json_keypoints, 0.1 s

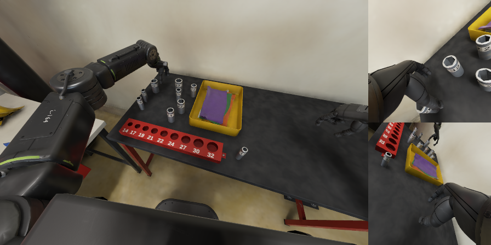R 419 -420 178, 10 -10 -99, 70 71 0, 25, tips 12 13 105, 13 66 105, 5 37 62, -8 34 56, -18 33 50. L 733 210 110, 0 0 -100, -99 17 0, 66, tips 13 0 105, 20 -78 105, 5 -78 105, -8 -34 56, -18 -33 50. Base. Head 8 52. Camera 128 9 504, 61 9 -79, 14 -99 0
{"right": {"points": [406.9, -408.7, 296.7, 402.7, -436.2, 177.8, 434.6, -404.0, 177.9], "thumb": [12.2, 13.2, 104.6], "index": [12.8, 65.7, 105.5], "middle": [4.8, 36.6, 62.0], "ring": [-8.4, 34.0, 55.7], "little": [-18.2, 33.4, 49.7]}, "left": {"points": [733.5, 209.7, 230.0, 691.3, 217.4, 110.1, 775.6, 202.7, 110.0], "thumb": [12.6, -0.2, 104.6], "index": [19.9, -78.2, 105.5], "middle": [5.2, -78.4, 105.4], "ring": [-8.2, -33.8, 55.6], "little": [-18.2, -32.7, 50.2]}, "base": [0.0, 0.0, 0.000], "head": [0.140, 0.907]}

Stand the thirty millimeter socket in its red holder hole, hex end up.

{"right": {"points": [407.0, -408.7, 296.7, 402.8, -436.2, 177.8, 434.5, -404.1, 177.9], "thumb": [12.3, 13.7, 104.6], "index": [12.8, 65.4, 105.5], "middle": [4.8, 36.7, 62.0], "ring": [-8.4, 33.9, 55.1], "little": [-18.0, 33.4, 49.8]}, "left": {"points": [738.0, 236.8, 227.3, 697.9, 244.0, 107.4, 778.1, 230.0, 107.3], "thumb": [12.6, -1.2, 104.6], "index": [19.9, -77.2, 105.5], "middle": [5.2, -77.4, 105.4], "ring": [-9.0, -34.1, 55.4], "little": [-17.2, -32.7, 50.2]}, "base": [0.1, 0.1, 0.000], "head": [0.141, 0.907]}
